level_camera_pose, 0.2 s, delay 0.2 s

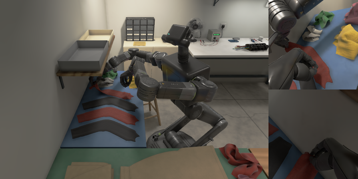R -299 639 1054, -36 92 -15, -85 -39 -34, 0, tips 17 48 121, 20 60 126, 4 54 125, -12 51 122, -27 52 110. L -47 640 1043, 6 100 -3, 85 -7 -53, 0, tips 15 -46 122, 22 -54 126, 4 -51 125, -13 -51 122, -27 -53 109. Base. Camera 1538, 0 55 84, 100 0 0
R425660513464592485415461466000t500500500i500500500m500500500r500500500l500500500 L488660511506600497585493447000t500500500i500500500m500500500r500500500l500500500 B500500500

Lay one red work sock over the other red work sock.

Rt501519490i500480492m501493497 L487663510505600498586494449011t499514501i500490501m500493500r500493499l500493500
